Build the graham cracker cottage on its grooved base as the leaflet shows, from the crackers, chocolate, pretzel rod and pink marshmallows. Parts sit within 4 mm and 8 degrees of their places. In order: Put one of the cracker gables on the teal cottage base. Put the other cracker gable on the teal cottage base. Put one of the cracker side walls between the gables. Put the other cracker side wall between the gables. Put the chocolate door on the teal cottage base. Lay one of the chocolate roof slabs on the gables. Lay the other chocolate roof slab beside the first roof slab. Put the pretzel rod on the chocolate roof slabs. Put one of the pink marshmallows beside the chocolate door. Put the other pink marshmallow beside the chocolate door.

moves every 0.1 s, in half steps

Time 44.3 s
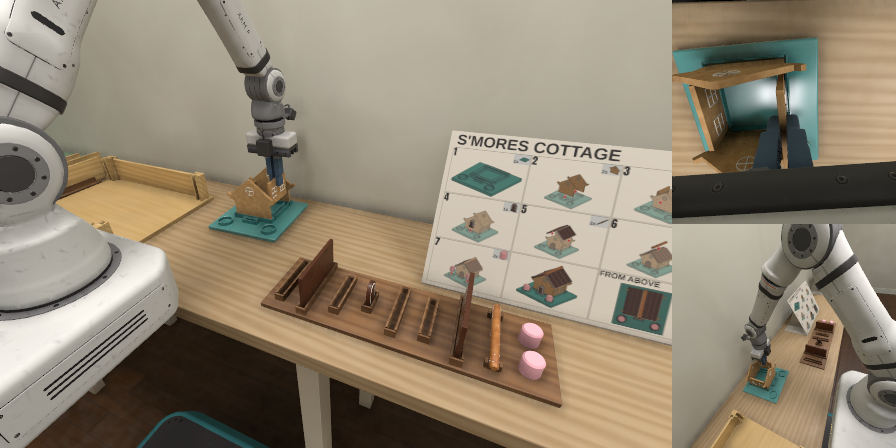C532 R462592442500600500594500466006e434459393

R500520500
R500526500
R500530500
R500530500498500500500
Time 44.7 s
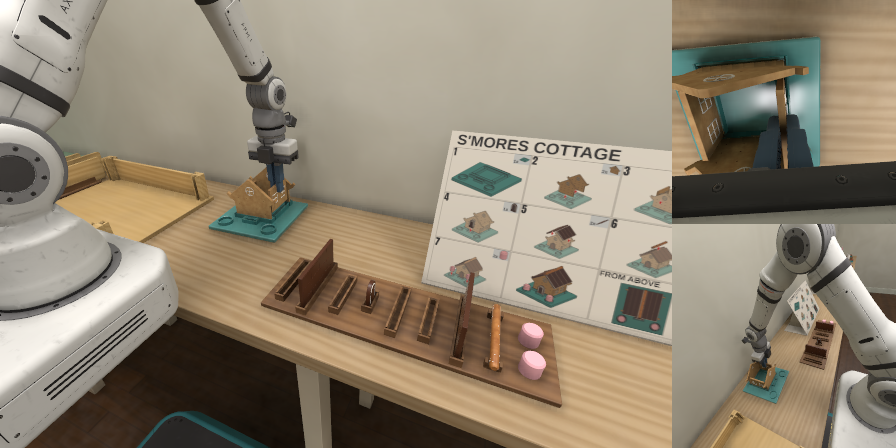C532 R462597442500600500594500466006e435461396

R502524500
R500518500
R500512500
hold
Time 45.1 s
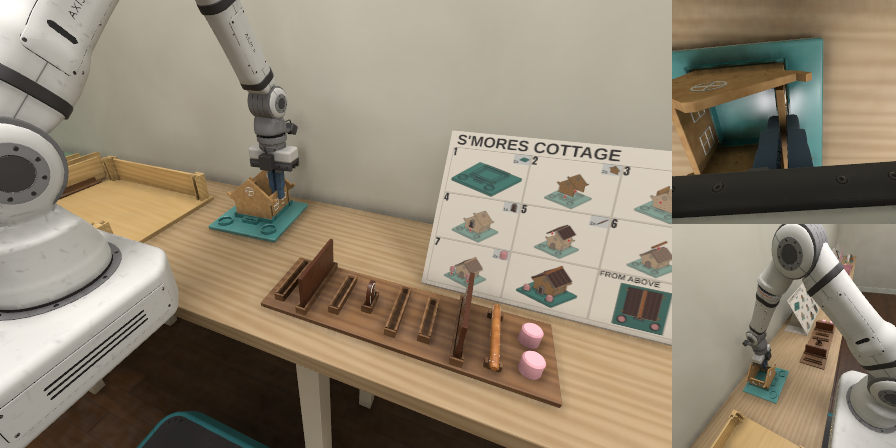C532 R462601442500600499594500466006e436464398

R500502500
hold
hold
R500500498500500500510
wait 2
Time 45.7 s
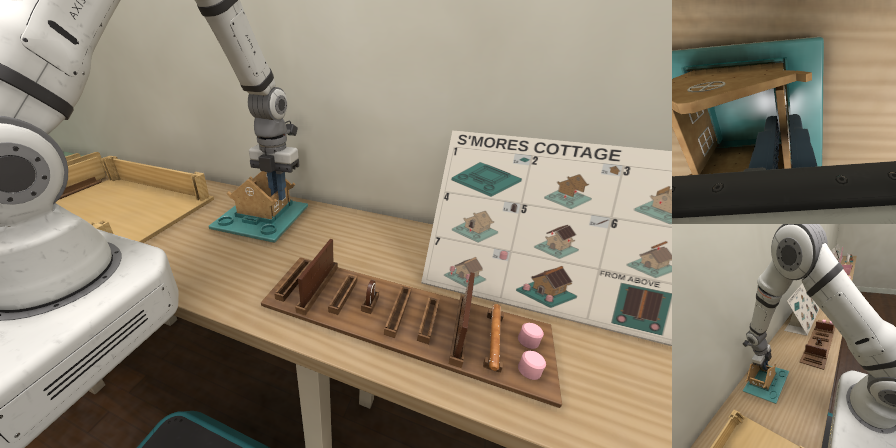C532 R462601442500600499594500466015e437464399

hold
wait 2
R500490500
R500478500
R500458498
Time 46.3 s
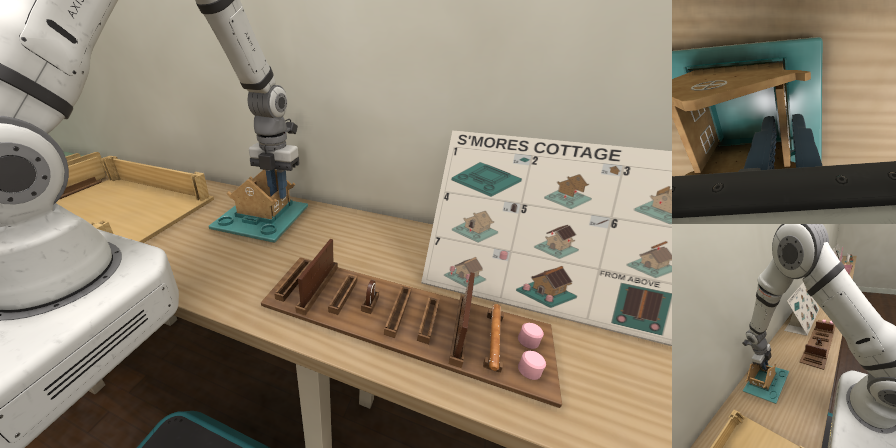C532 R462599442500600499594499466016e436463398

R502446492500504500500
R511444482500510500500
R521452468500518500526
R531468452500528500500
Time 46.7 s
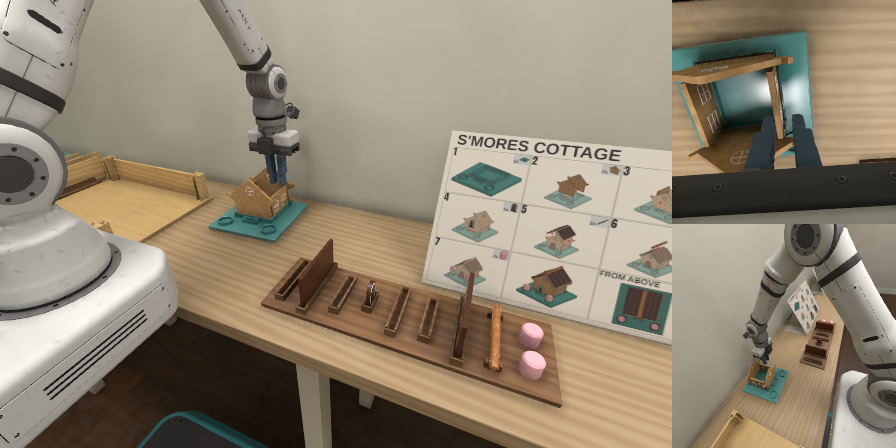C532 R464589439500600499592499460016e434457390

R538484440500534500500
R544496433500538500500
R545500429500540500500
R545502429500540500500
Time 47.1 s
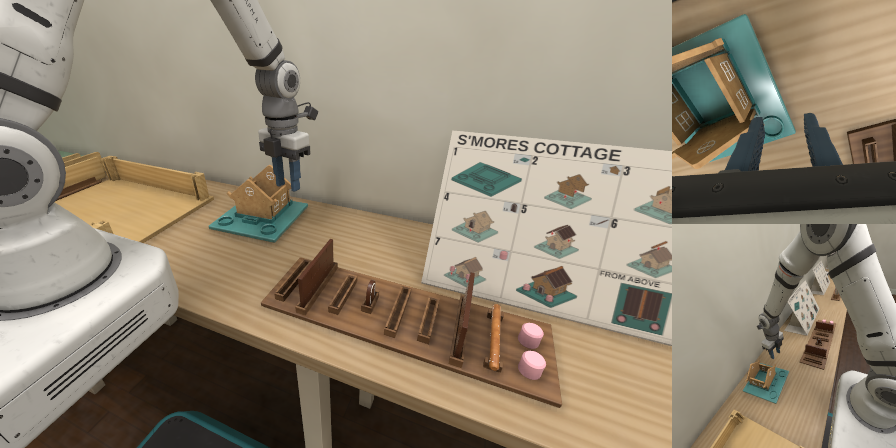C532 R472587426500600499579500438042e438454382

R545500429500540500500
R545500429500540500500
R545500427498542500500
R545502427499542498500
